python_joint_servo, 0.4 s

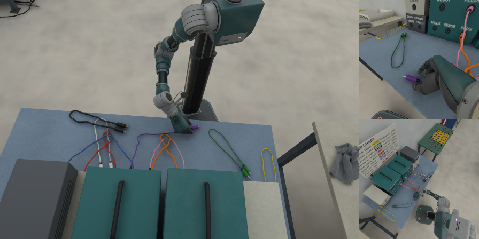R joints -29 13 26 117 65 -64 -9, 336 -224 25, 4 60 -80, 100 -5 1, 17, tips 15 24 125, 15 70 126, 7 43 74, -10 40 66, -21 39 59. Torso joints 784. Base. Camera 819 -538 1108, -44 22 -87, 31 95 8
arm.servo_j([-0.500, 0.224, 0.447, 2.038, 1.128, -1.123, -0.159])
arm.gripper.move(0.017)
arm.move_thumb(0.015, 0.024, 0.125)
arm.move_index(0.015, 0.070, 0.126)
arm.move_middle(0.007, 0.043, 0.074)
arm.move_ring(-0.010, 0.040, 0.066)
arm.move_little(-0.021, 0.039, 0.059)
torso.move(0.784)
base.move(0.000, 0.000, 0.000)

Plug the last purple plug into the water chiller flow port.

arm.servo_j([-0.511, 0.225, 0.400, 2.016, 1.114, -1.065, -0.167])
arm.move_thumb(0.014, 0.024, 0.124)
arm.move_index(0.015, 0.070, 0.125)
arm.move_middle(0.006, 0.043, 0.074)
arm.move_ring(-0.010, 0.040, 0.065)
